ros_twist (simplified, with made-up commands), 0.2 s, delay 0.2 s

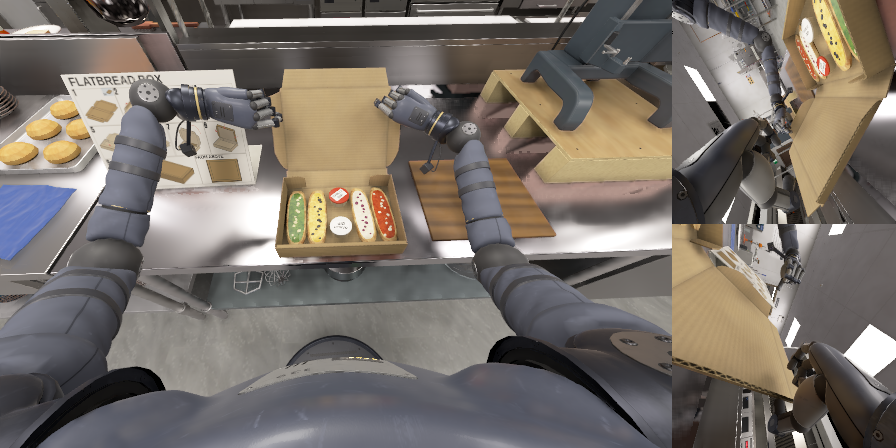R 730 -189 185, 93 31 -21, -18 86 48, 30, tips 16 16 107, 16 78 108, 6 44 74, -10 40 66, -21 39 60. L 660 116 229, 78 -56 -27, 60 80 6, 31, tips 16 -15 107, 16 -78 108, 6 -44 74, -10 -40 66, -21 -39 60. Base. Head -4 57. Camera 120 -5 538, 54 -4 -84, -7 -100 0

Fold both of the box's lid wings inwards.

right_twist: {linear: {x: -0.086, y: 0.007, z: 0.083}, angular: {x: -0.15, y: -0.43, z: 0.06}}
right_gripper: {position: 0.030}
right_thumb: {thumb_x: 0.000, thumb_y: 0.000, thumb_z: 0.000}
right_index: {index_x: 0.000, index_y: 0.000, index_z: 0.000}
right_middle: {middle_x: 0.000, middle_y: 0.000, middle_z: 0.000}
right_ring: {ring_x: 0.000, ring_y: 0.000, ring_z: 0.000}
right_little: {little_x: 0.000, little_y: 0.000, little_z: 0.000}
left_twist: {linear: {x: 0.000, y: 0.000, z: 0.000}, angular: {x: 0.00, y: 0.00, z: 0.00}}
left_gripper: {position: 0.031}
left_thumb: {thumb_x: 0.000, thumb_y: 0.000, thumb_z: 0.000}
left_index: {index_x: 0.000, index_y: 0.000, index_z: 0.000}
left_middle: {middle_x: 0.000, middle_y: 0.000, middle_z: 0.000}
left_ring: {ring_x: 0.000, ring_y: 0.000, ring_z: 0.000}
left_little: {little_x: 0.000, little_y: 0.000, little_z: 0.000}
cmd_vel: {linear: {x: 0.000, y: 0.000}, angular: {z: 0.00}}
head: {pan: 0.00, tilt: 0.00}
